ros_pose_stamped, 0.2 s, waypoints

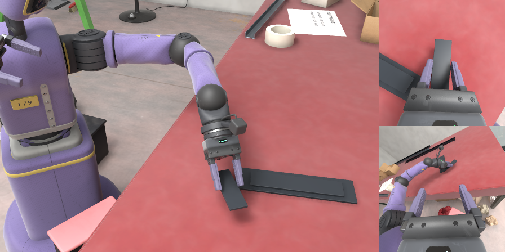R 359 4 912, 48 82 -29, 77 -56 -31, 68. L 567 326 681, 72 -11 -68, -15 -99 0, 36. Camera 1072 20 1240, -75 32 -58, 40 92 0
right_pose: {position: {x: 0.3590, y: 0.0041, z: 0.9124}, orientation: {x: -0.755, y: -0.278, z: -0.460, w: 0.376}}
right_gripper: {position: 0.0680}
left_pose: {position: {x: 0.5668, y: 0.3263, z: 0.6808}, orientation: {x: 0.915, y: -0.072, z: 0.396, w: 0.029}}
left_gripper: {position: 0.0361}

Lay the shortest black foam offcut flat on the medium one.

right_pose: {position: {x: 0.3590, y: 0.0037, z: 0.9121}, orientation: {x: -0.754, y: -0.278, z: -0.461, w: 0.377}}
left_pose: {position: {x: 0.5694, y: 0.3669, z: 0.6845}, orientation: {x: 0.914, y: 0.069, z: 0.398, w: -0.034}}
left_gripper: {position: 0.0319}
